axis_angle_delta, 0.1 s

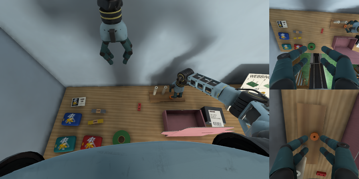R 469 -330 886, 0 0 -100, -100 -5 0, 30, tips 19 -23 131, 19 23 131, -19 23 131, -19 -24 131. L 442 30 1296, -12 0 -99, -3 -100 0, 36, tips 18 26 131, 19 -26 131, -19 -26 131, -19 26 131. Base. Camera 121 -8 1604, 49 -4 -87, -9 -100 0

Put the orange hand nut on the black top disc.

right position: -0.1 0.0 -1.7; gripper: 3.1; thumb: 0.0 0.0 0.0; index: 0.0 0.0 0.0; middle: 0.0 0.0 0.0; ring: 0.0 0.0 0.1
left gripper: 3.6; thumb: 0.0 0.0 0.0; index: 0.0 0.0 0.0; middle: 0.0 -0.1 0.0; ring: 0.0 0.1 0.0
base: 0.0 0.0 0.0
